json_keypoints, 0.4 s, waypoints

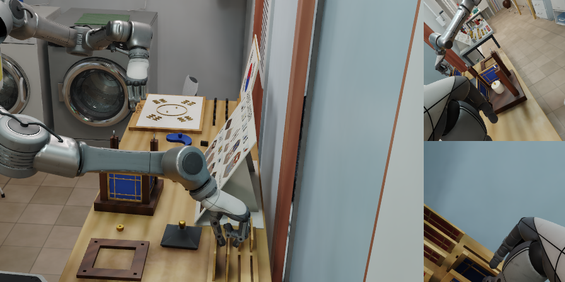R 829 -311 95, 0 0 -100, 100 3 0, 5, tips 16 35 134, 17 66 136, 6 47 80, -11 44 71. L 481 249 202, 0 0 -100, -17 98 0, 17, tips 15 -27 134, 16 -75 136, 7 -46 80, -11 -44 71. Base. Camera 848 -1397 842, -6 91 -41, 100 9 4
{"right": {"points": [828.4, -311.1, 215.2, 816.3, -311.8, 95.2, 841.2, -311.0, 95.2], "thumb": [16.1, 35.4, 133.9], "index": [16.6, 66.4, 135.6], "middle": [6.4, 46.7, 80.2], "ring": [-10.7, 43.6, 71.0]}, "left": {"points": [480.6, 249.2, 322.2, 477.9, 267.6, 202.2, 484.3, 231.2, 202.2], "thumb": [14.8, -27.5, 133.7], "index": [16.4, -74.7, 135.5], "middle": [6.7, -46.4, 79.9], "ring": [-10.7, -43.6, 70.9]}, "base": [0.0, 0.0, 0.000]}

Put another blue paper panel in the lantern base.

{"right": {"points": [828.4, -311.0, 215.3, 818.8, -311.6, 95.2, 838.8, -311.0, 95.3], "thumb": [17.0, 40.8, 134.9], "index": [17.7, 57.2, 135.7], "middle": [6.3, 46.8, 80.3], "ring": [-10.7, 43.6, 70.4]}, "left": {"points": [480.6, 249.3, 322.2, 477.9, 267.9, 202.2, 484.3, 231.3, 202.2], "thumb": [14.8, -26.1, 133.6], "index": [16.0, -74.7, 135.5], "middle": [6.6, -46.6, 79.9], "ring": [-10.7, -43.5, 70.4]}, "base": [-0.5, -0.1, 0.000]}
